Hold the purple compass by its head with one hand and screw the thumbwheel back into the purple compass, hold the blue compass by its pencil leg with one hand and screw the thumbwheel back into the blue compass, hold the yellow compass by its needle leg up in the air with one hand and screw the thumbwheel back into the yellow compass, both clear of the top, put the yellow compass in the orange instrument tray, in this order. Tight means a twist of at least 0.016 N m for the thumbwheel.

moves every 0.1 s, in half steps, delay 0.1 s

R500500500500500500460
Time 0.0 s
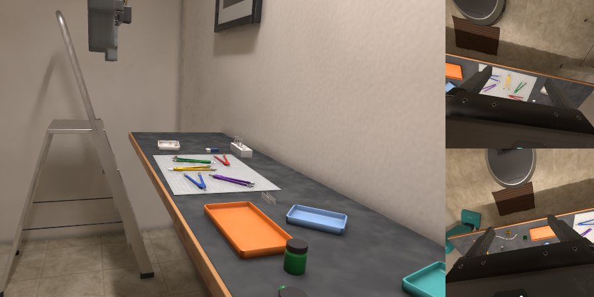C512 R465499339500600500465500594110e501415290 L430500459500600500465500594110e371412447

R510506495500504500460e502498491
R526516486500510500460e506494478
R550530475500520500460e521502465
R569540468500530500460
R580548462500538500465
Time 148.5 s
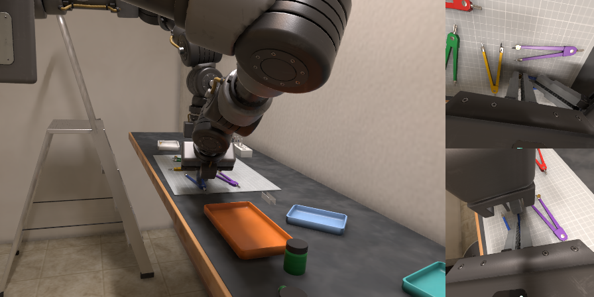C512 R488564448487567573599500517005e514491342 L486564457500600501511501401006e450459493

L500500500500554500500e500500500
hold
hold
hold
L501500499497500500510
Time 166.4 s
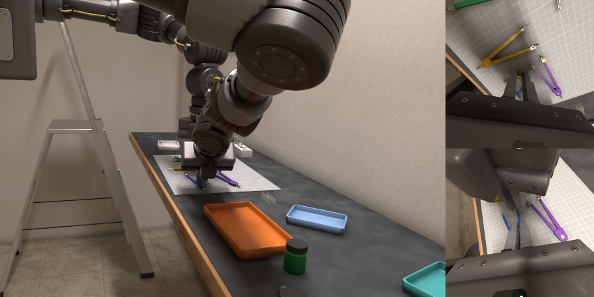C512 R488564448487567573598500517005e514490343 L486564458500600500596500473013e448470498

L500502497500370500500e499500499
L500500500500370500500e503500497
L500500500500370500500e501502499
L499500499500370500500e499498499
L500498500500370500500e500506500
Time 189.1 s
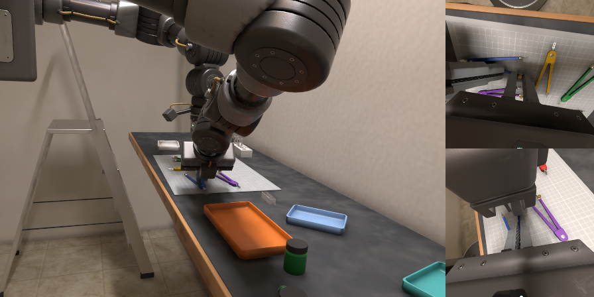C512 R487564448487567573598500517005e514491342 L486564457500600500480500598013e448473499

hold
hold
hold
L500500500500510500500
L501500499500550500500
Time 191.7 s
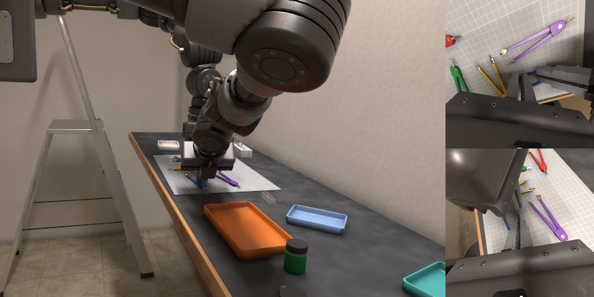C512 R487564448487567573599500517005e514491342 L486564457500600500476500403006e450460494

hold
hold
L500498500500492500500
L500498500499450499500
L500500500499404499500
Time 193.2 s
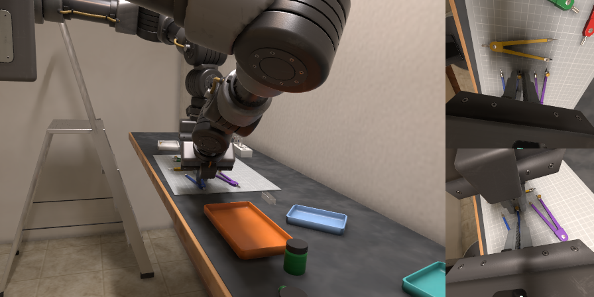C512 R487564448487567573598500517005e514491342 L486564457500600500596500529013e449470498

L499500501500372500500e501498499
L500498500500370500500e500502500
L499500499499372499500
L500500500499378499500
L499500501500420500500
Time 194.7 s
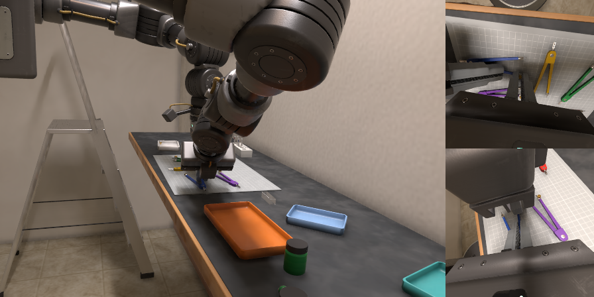C512 R487564448487567573599500517005e514490342 L486564457500600500480500598007e448474499

L499500499500526500500
L500500500500574500500e508464491
L500500500500612500500
L500500500500628500500
L501500501500630500500
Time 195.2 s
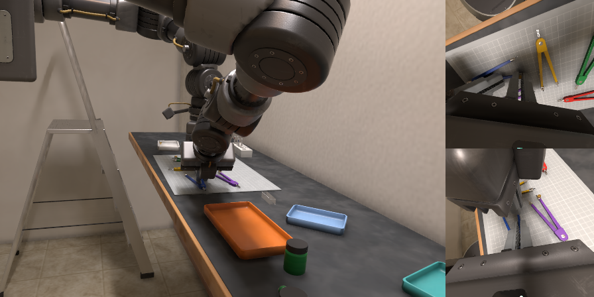C512 R487564448487567573599500517005e514491342 L486564457500600500533500594006e449469498

L500500503500630500500
L500500503500628500500
L501500501501630499500e505462480
L501500501501630499500e504470477
L501500501501628499500e502486489
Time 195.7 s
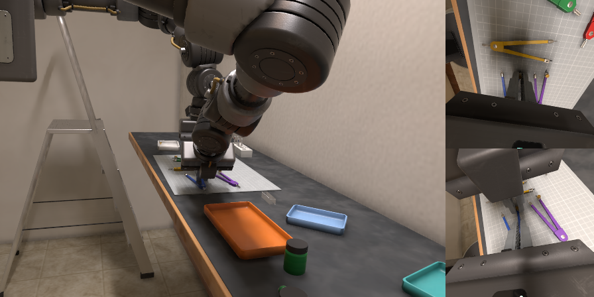C512 R488564448488567573599500517005e514491342 L486564457500600500599500510006e450461495

L501500501501628499500e500502500
L501500501500630500500e500502500
L501500501500630500500e500502500
L503500500501630499500e500502500
L501500499501628499500e500502503
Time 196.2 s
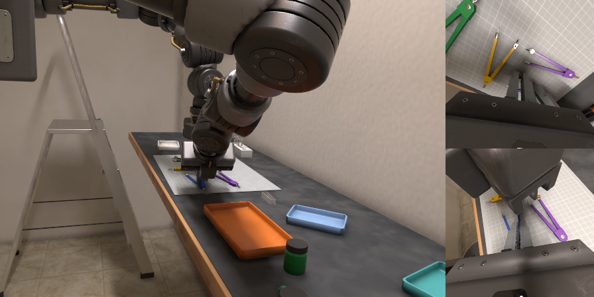C512 R488564448488567573599500517005e514491342 L486564458500600500553500415006e450460493

L501500499500628500500e501498499
L501500499500602500500e500502503
L501500499500556500500
hold
hold
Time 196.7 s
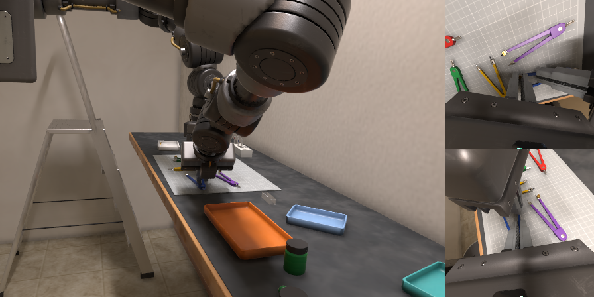C512 R488564448488567573599500517005e514491342 L486564457500600500476500403006e450460493

hold
L501500499499500499510
L501500499499500499507
hold
hold
L499500501500472500500
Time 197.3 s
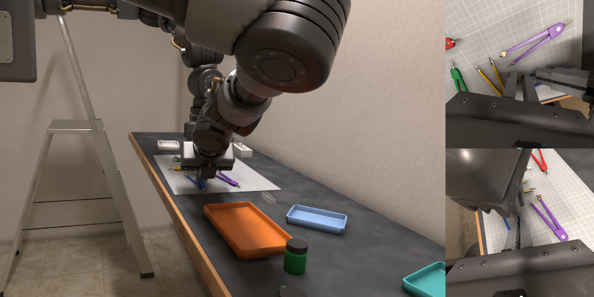C512 R487564448487567573598500517005e514491342 L487564457500600500475500403013e450460493

L499500501500424500500
L499500501500388500500
L499500501500372500500
L499500501500370500500
L499500499500372500500
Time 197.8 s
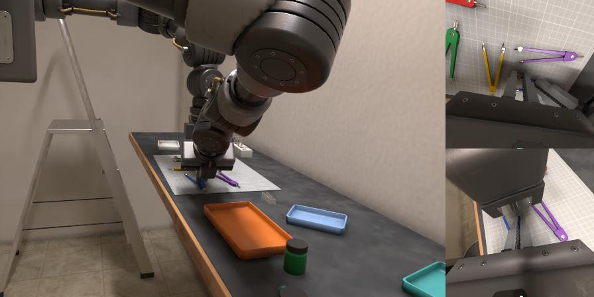C512 R487564448487567573598500517005e514491342 L487564457500600500540500408013e449466497

L500500500500372500500e500520503
L500500500500370500500e500506500
L500500500500370500500e499494499
L499500499500370500500e503502497
L500498500500370500500e501502499
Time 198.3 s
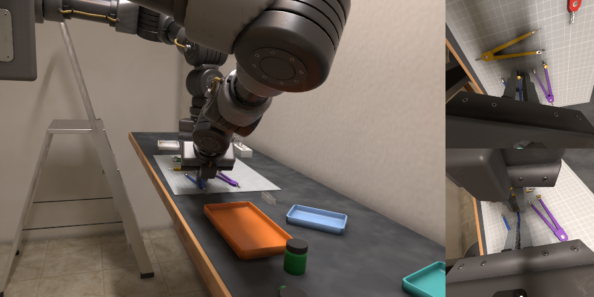C512 R487564448487567573598500517005e514491342 L486564457500600500600500496013e448470498

L499500499500370500500e503502497
L500498500500370500500e501502499
L499500499500370500500e499498499
L499500501500370500500e500502500
L499500501500372500500e499504501
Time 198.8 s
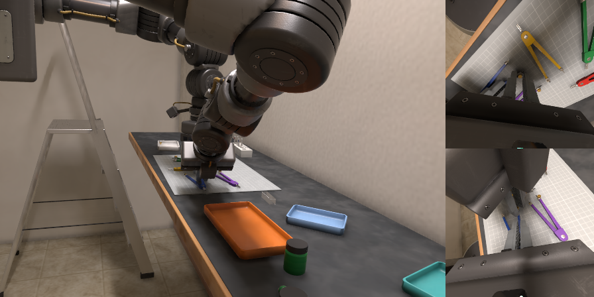C512 R487564448487567573598500517005e514491342 L486564457500600500547499589013e449471498

L499502501499398499500
L501498501499444499500
L500500500
hold
hold
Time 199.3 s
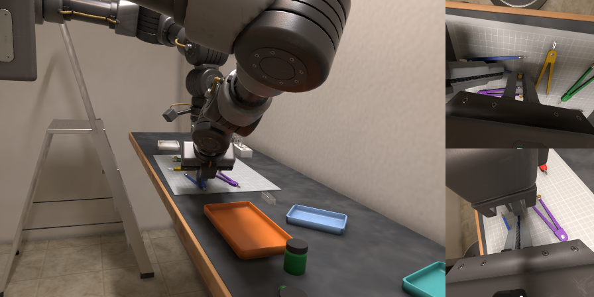C512 R487564448487567573598500517005e514491342 L486564458501600500479500598013e448472499

hold
L500498500
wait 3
L499500499500500500486
hold
L500500500
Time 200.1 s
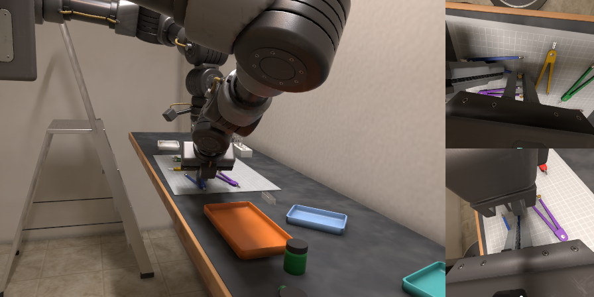C512 R487564448487567573598500517005e514491342 L486564457500600500480500598013e448472499

hold
L500500500500526500500
L500500500500574500500e503474494
L500500500500612500500
L500500500501626501500
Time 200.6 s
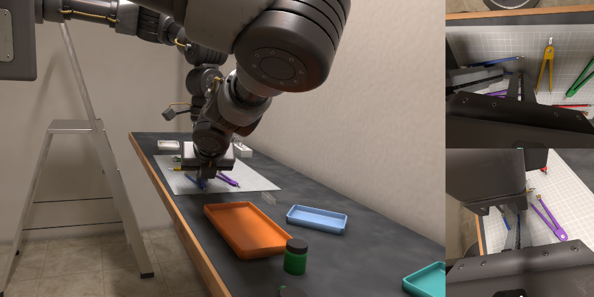C512 R487564448487567573599500517005e514491342 L486564457500600500502500600006e448470498

L500500500501628501500
L500500500500630500500e505462483
L500500500500630500500
L499500501501630499500
L500500503501628499500e501482493
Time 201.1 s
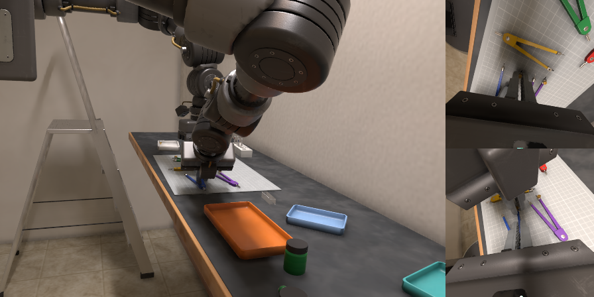C512 R487564448488567573599500517005e514491342 L486564457500600500590500543006e450462494

L501500501500630500500e501494499
L501500501500630500500e500504500
L501500501500630500500e500500500
L499500501501630499500e500500497
L500500500501630499500e500498503
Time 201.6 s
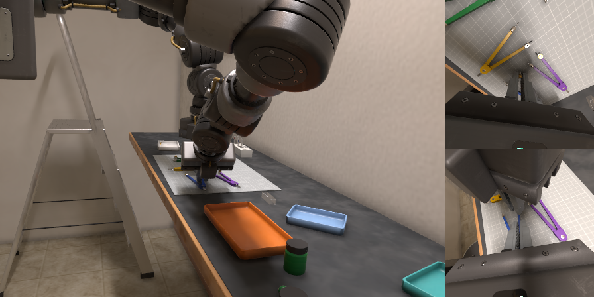C512 R488564448488567573599500517005e514491342 L486564457500600500578500437007e450459493

L500500500500630500500e500502503
L500500500500628500500e500500500
L501500501500602500500e500500500
L501500501500556500500
hold
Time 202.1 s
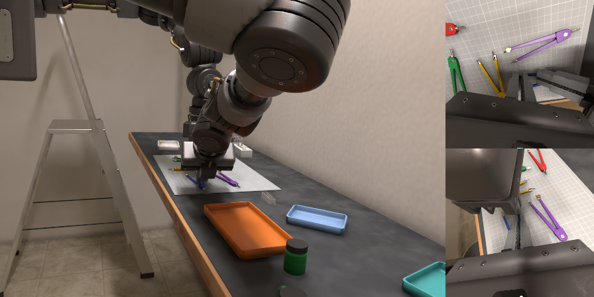C512 R488564448488567573599500517005e514491342 L486564457500600501484500401006e450459493

L500500500
hold
L500500500499500499510
L500500500499500499507
hold
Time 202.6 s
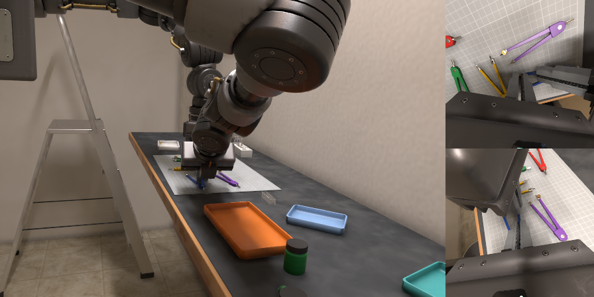C512 R488564448488567573599500517005e514491342 L486564458500600500476500403006e450459493

hold
L500500500500492500500
L501500499500450500500
L501500499500404500500
L499500499500378500500
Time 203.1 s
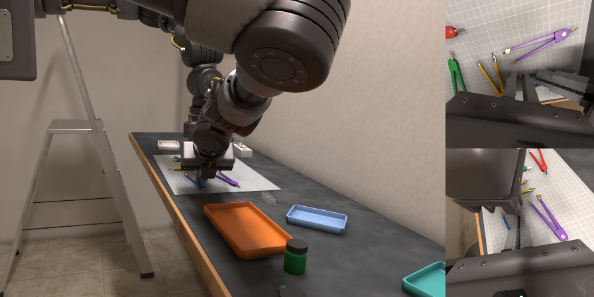C512 R487564448487567573598500517005e514491342 L486564457500600500498500400013e450460494

L499500501500372500500
L499500501500370500500
L500500500500372500500e499530507
L500500500500370500500e497512503
L500500500500370500500
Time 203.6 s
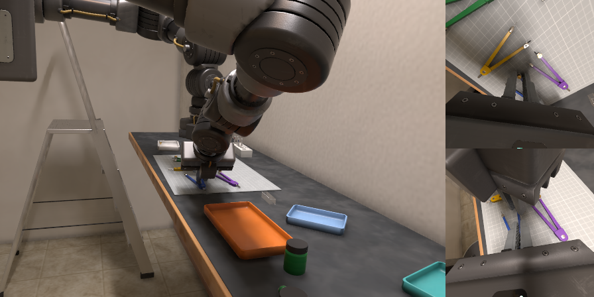C512 R487564448487567573598500517005e514491342 L486564457500600500588500453013e449469498

L500500500500370500500e503506497
L497504500500372500500e504498496
L500500500500372500500e503498497
L500498500500370500500e501500499
L500500500499370501500e501500499
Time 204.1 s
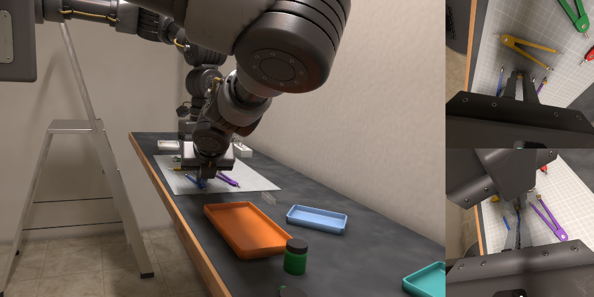C512 R487564448487567573598500517005e514491342 L486564457500600500581499559013e449470498

L500500500500370500500e499498499
L500500500499370499500
L500500500499378499500
L499500501500420500500
hold
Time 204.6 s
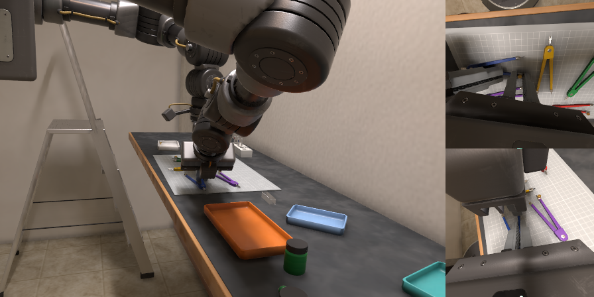C512 R487564448487567573598500517005e514491342 L486564457500600500487500599013e448473499

L499500499500494500500
hold
L500500500
hold
L500498500
hold
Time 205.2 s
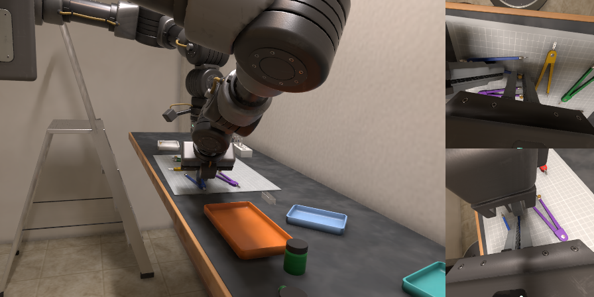C512 R487564448487567573598500517005e514491342 L486564457500600500480500598013e448475499

hold
hold
L500500500500500500486
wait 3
L499498499500526500500e503486497
L499498499500574500500
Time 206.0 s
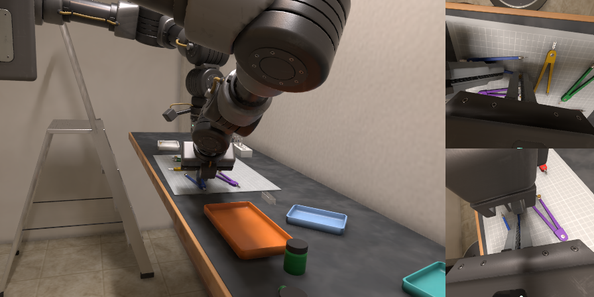C512 R487564448487567573598500517005e514491342 L486564457500600500480500598007e448474499

L500500497500612500500
L500500497500626500500e504466490
L500498500500630500500
L500500500500630500500
L500500500500630500500e506460484
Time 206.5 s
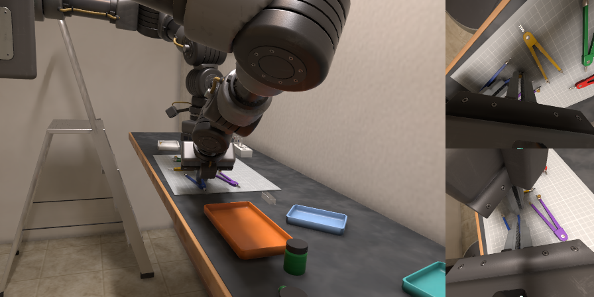C512 R487564448487567573598500517005e514490342 L486564457500600500562500578006e449467497

L499498499500630500500
L500498500501630499500
L500500500501630499500e502480489
L500500500500630500500e500496500
L499500501500628500500e499502504
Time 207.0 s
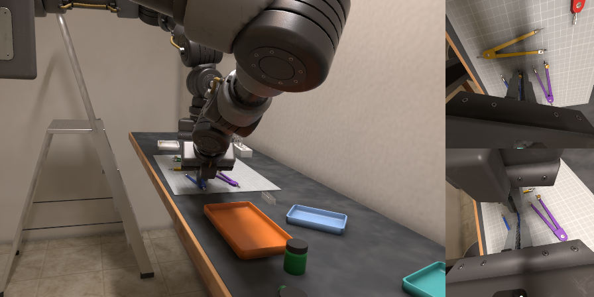C512 R488564448488567573599500517005e514491342 L486564457500600500597500477006e450459493

L499498501500628500500e500498497
L501498501500630500500e500498503
L500500500500630500500e500504500
L500500500500628500500e500500503
L500500500500604500500e500504506
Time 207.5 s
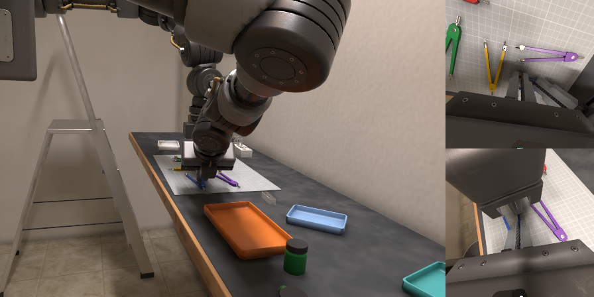C512 R488564448488567573599500517005e514491342 L486564457500600500522500403006e450459493

L500500500499554499500
L500500500499518499500
hold
hold
L501498499500498500510
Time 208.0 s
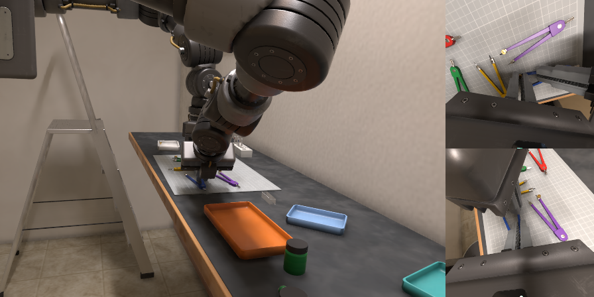C512 R487564448488567573599500517005e514490342 L486564457500600500475500403006e450460494

L501498499500498500507
L500500500500500500500
L499500501
L499500501500492500500
L500500500500450500500
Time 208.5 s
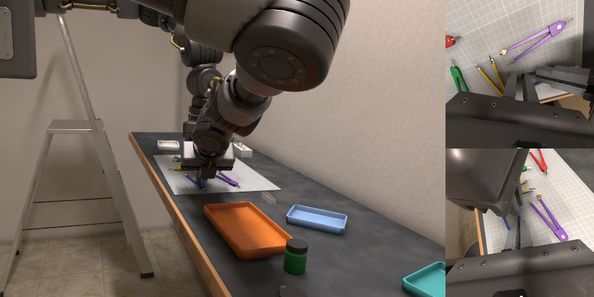C512 R487564448487567573598500517005e514490342 L486564457500600500476500403013e450460494

L500500500500404500500
L499502499500376500500
L500502500500372500500
L500502500500370500500
L500500500500370500500e498532509
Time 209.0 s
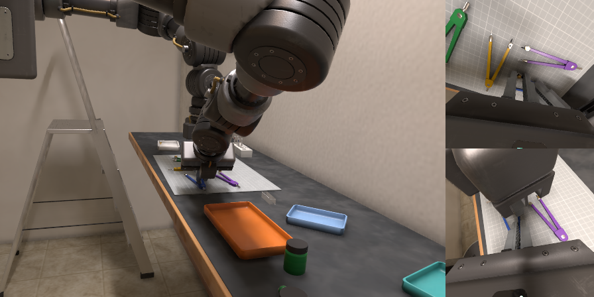C512 R487564448487567573598500517005e514490342 L486564457500600500559500419013e449467497

L500500500500372500500e500514503
L500500500500372500500e501498499
L500498500500370500500e501498499
L500500500500370500500e503502497
L500500500500372500500e503502497
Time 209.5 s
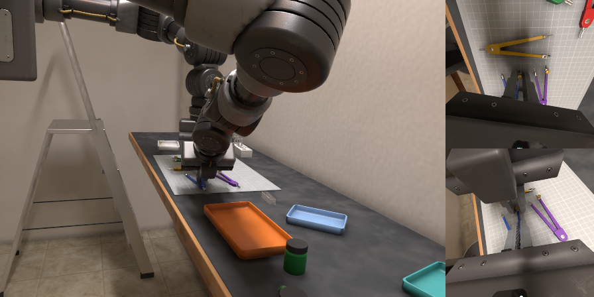C512 R487564448487567573598500517005e514491342 L486564457500600500598500519013e449470498

L499500501500372500500e499500501
L499500501500372500500e499498501
L500500500500370500500e500506500
L500500500500370500500e501504499
L500500500500378500500e500508500
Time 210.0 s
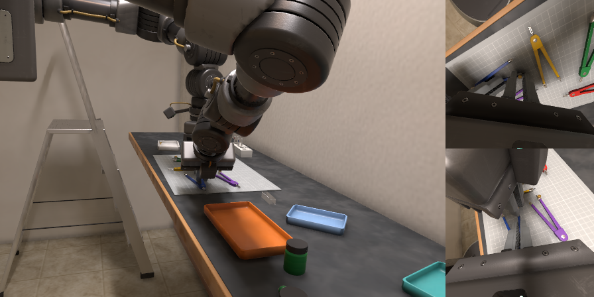C512 R487564448487567573598500517005e514491342 L486564457500600500526500597013e449471498

L500500500500420500500
hold
L500500500499494499500
hold
L497500500500500500500
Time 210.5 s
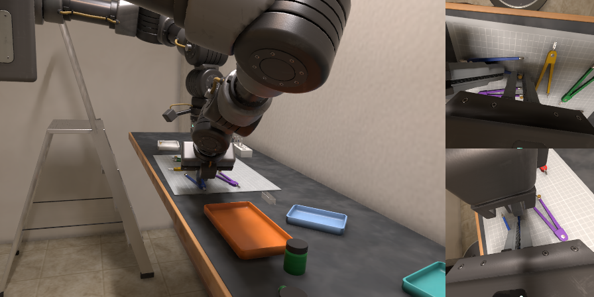C512 R487564448487567573598500517005e514491342 L486564457500600500480500598013e448472498

L499500499
L499498499
hold
L500496500
hold
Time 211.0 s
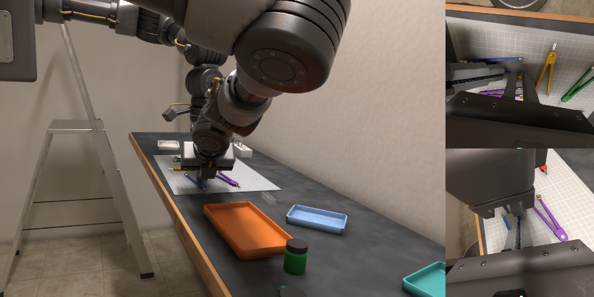C512 R487564448487567573598500517005e514491342 L486564457500600500480500598013e448472498

hold
hold
L500500500500500500486
L499500501
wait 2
L500500500
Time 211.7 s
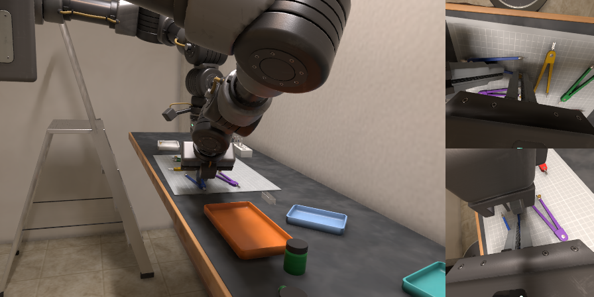C512 R487564448487567573598500517005e514491342 L486564457500600500480500598007e448472499

hold
L500500500500528500500
L500500500500574500500e503478494
L500500500500612500500
L500500500500626500500
L500500500500628500500e506464487
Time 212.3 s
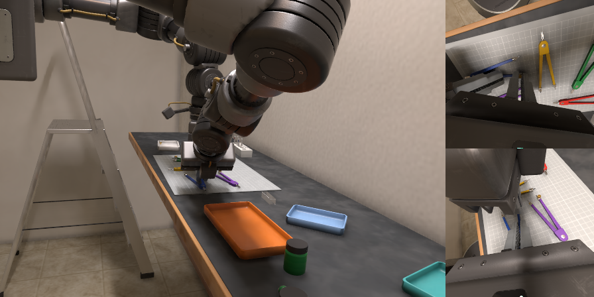C512 R487564448487567573599500517005e514491342 L486564457500600500523500597006e449468498

L501500501500628500500
L501500501501628499500
L501500501501628499500
L501500501501630499500e502478489
L501500501500628500500e501492493
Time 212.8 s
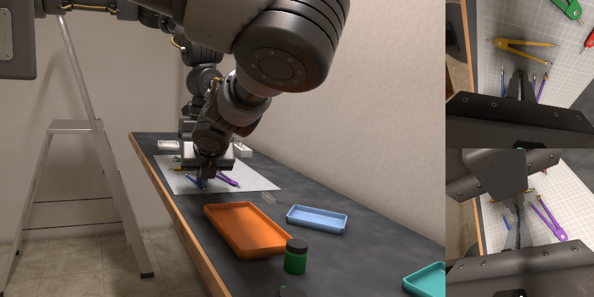C512 R488564448488567573599500517005e514491342 L486564457500600500598500522006e450460494

L501500501500628500500e500498500
L501500501500630500500e500504500
L500500500501632499500e500500503
L500500500501630499500e500504500
L500500500500630500500e500500503
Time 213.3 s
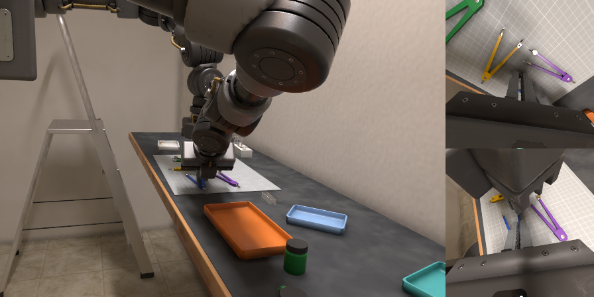C512 R488564448488567573599500517005e514491342 L486564457500600500562500422006e450459493

L500500500500630500500e500496500
L500500500500602500500
L500500500500556500500e500502500
hold
hold
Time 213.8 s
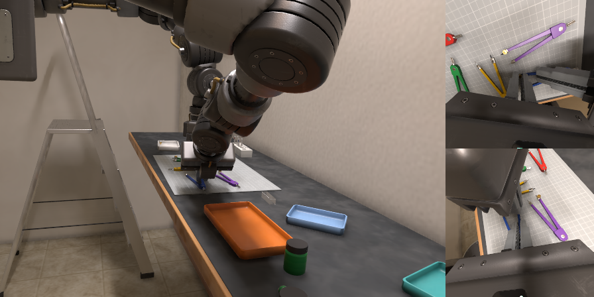C512 R487564448488567573599500517005e514491342 L486564457500600500477500403006e450459493

hold
L500500500500500500510
L501500499501500499507
hold
hold
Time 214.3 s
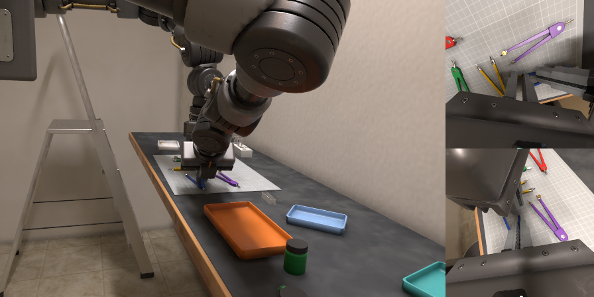C512 R487564448487567573599500517005e514491342 L486564457500600501476501403014e450459493

L499500501500492500500
L499500501499450499500
L499500501499404499500
L500502500500378500500
L500502500500372500500e496530510
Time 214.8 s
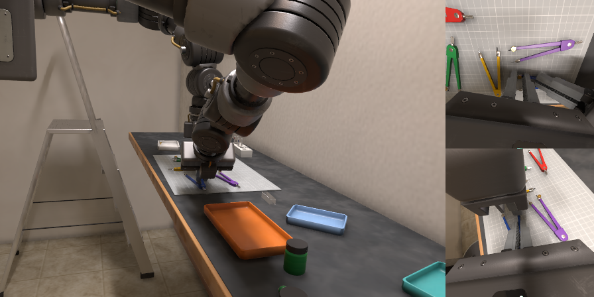C512 R487564448487567573598500517005e514491342 L486564458501600500519500402013e449462495

L500500500500370500500
L499500499500370500500
L497500500500372500500e495524509
L499500501500372500500e500514503
Re501496501 L500500500500370500500e500500500
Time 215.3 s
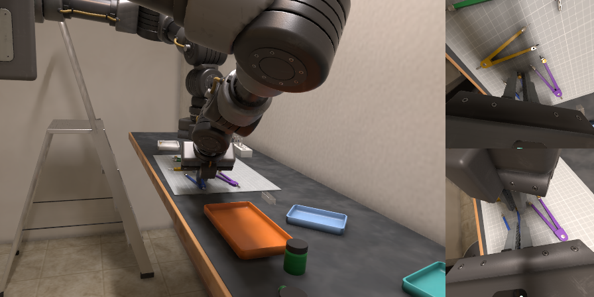C512 R487564448487567573598500517005e514491342 L486564458500600500597500474013e449470498

L500502500500372500500e501504499
L500500500500372500500e501502499
L499502499500370500500e497498500
L500498500499370499500e503498500
L500500500500372500500e501502499
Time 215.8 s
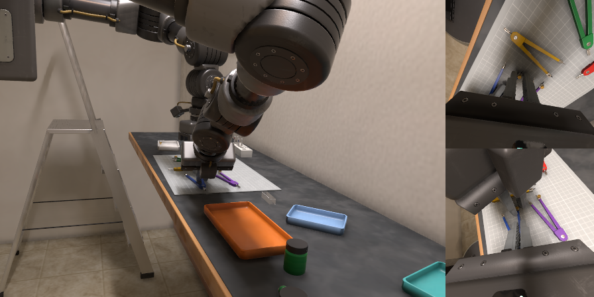C512 R487564448487567573598500517005e514490343 L486564457500600500565500576013e449471498

L500500500500372500500
L500500500500380500500e495518506
L500500500499418499500
hold
hold
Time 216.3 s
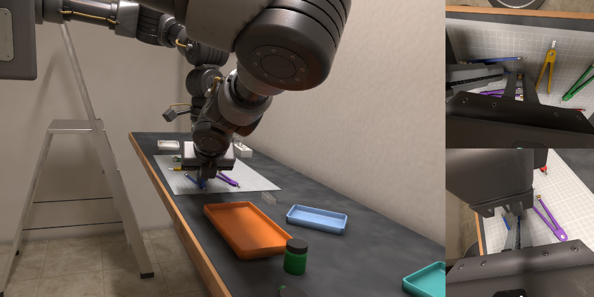C512 R487564448487567573598500517005e514490343 L486564457500600500480500598013e448473499

hold
hold
L500498500
L499496501
hold
hold
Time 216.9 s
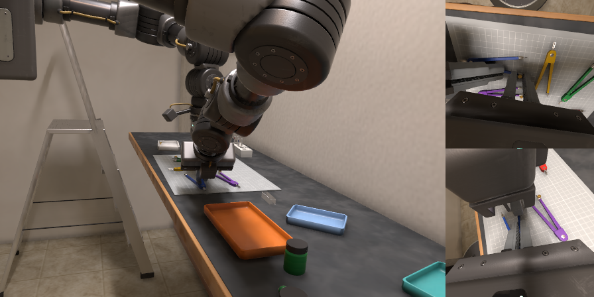C512 R487564448487567573598500517005e514490343 L486564458500600500480500598013e448473499

hold
L500500500500500500486
hold
hold
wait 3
L499500499501526501500
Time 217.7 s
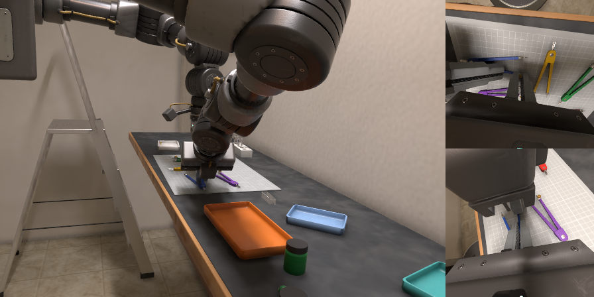C512 R487564448487567573598500517005e514490343 L486564458500600500480500598006e448473499

L499500499501574501500
L500500497500612500500
L499500499500626500500e504468493
L500500500500628500500
L500500500500628500500e505460486
